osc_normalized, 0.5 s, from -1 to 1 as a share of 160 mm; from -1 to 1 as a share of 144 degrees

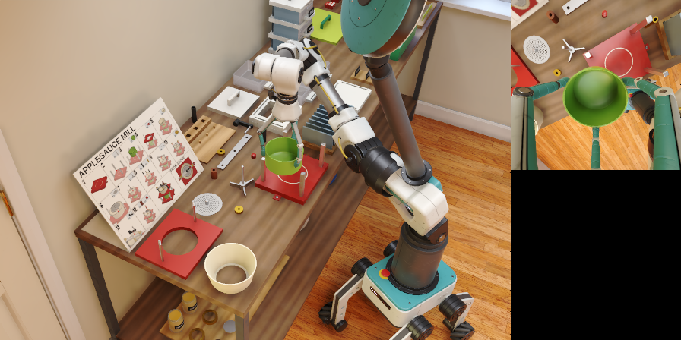R 412 -302 978, 1 1 -100, -87 48 0, 112, tips 0 -63 199, 54 31 200, -54 31 200. Base. Camera 1173 737 2119, -39 -61 -69, -85 53 0

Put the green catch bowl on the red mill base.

[-0.329, -0.225, -0.259, 0.000, 0.000, 0.000, -0.11, 0.000, 0.000, 0.000, 0.000, 0.000, 0.000, 0.000, 0.000, 0.000, 0.000, 0.000, 0.000]
